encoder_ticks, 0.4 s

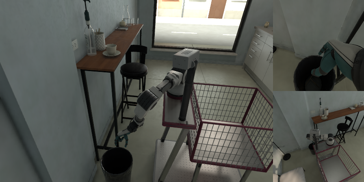R joints -64 86 -24 118 6 -62 75, 674 211 534, 5 45 -89, 100 0 6, 42, tips 15 8 124, 15 86 125, 6 43 74, -10 40 66. Camera 406 1124 1633, 13 -84 -53, -99 -16 1
1322,3024,1772,3394,2111,1340,2899,42,15,8,124,15,86,125,6,43,74,-10,40,66

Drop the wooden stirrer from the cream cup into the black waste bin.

done
